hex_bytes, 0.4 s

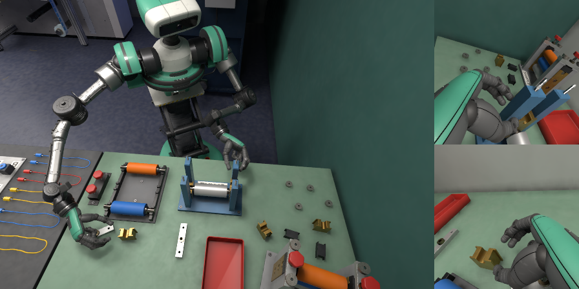R -364 786 245, 80 60 7, 8 0 -100, 38, tips 15 21 124, 23 75 125, 6 74 124, -10 40 65, -21 39 59. L 75 702 454, -9 41 -91, -100 -2 9, 28, tips 15 -26 124, 24 -69 125, 5 -70 125, -10 -43 56, -22 -41 51. Base. Camera 849, 1 78 62, 100 -1 0

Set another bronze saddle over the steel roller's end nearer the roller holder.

7C47FA8368008008008B07F47C180F80881E8017FF82180C80180380D80080080082D7616416375EB8FA9DC7FB8208008007EC80080D7FA80180181984C803814850800800800
